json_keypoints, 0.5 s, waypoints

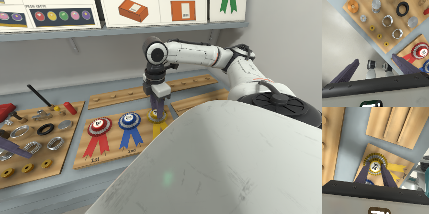R 336 -307 50, 0 0 -100, -92 38 0, 43. L 441 139 133, 0 0 -100, 30 -95 0, 128. Base. Head -52 46. Camera 120 -63 416, 43 -55 -72, -78 -62 0
{"right": {"points": [335.6, -307.2, 170.2, 364.6, -319.0, 50.1, 306.5, -295.1, 50.2]}, "left": {"points": [441.4, 139.3, 252.6, 463.5, 68.3, 132.8, 418.7, 209.3, 132.4]}, "base": [0.0, 0.0, 0.000], "head": [-0.902, 0.801]}

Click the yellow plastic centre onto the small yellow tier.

{"right": {"points": [335.7, -307.2, 174.2, 369.8, -321.1, 54.2, 301.5, -293.0, 54.3]}, "left": {"points": [441.3, 139.4, 252.4, 463.4, 68.4, 132.7, 418.6, 209.4, 132.2]}, "base": [-0.1, 0.0, 0.000], "head": [-0.901, 0.800]}
